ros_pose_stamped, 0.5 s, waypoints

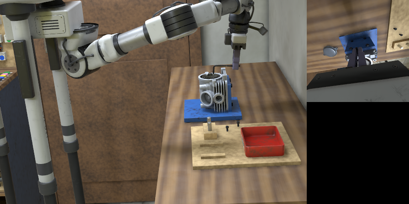R 740 193 169, -11 0 -99, 2 -100 0, 5. Base. Camera 628 -1573 657, -10 94 -32, 99 8 -8
pose: {position: {x: 0.7397, y: 0.1928, z: 0.1689}, orientation: {x: 0.998, y: 0.012, z: -0.054, w: 0.001}}
gripper: {position: 0.0046}
base: {forward: 0.0000, left: 0.0000, turn_left: 0.000}

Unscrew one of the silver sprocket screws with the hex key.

pose: {position: {x: 0.7381, y: 0.1998, z: 0.1710}, orientation: {x: 0.998, y: 0.057, z: -0.036, w: 0.002}}
gripper: {position: 0.0003}
base: {forward: -0.0005, left: -0.0002, turn_left: 0.000}
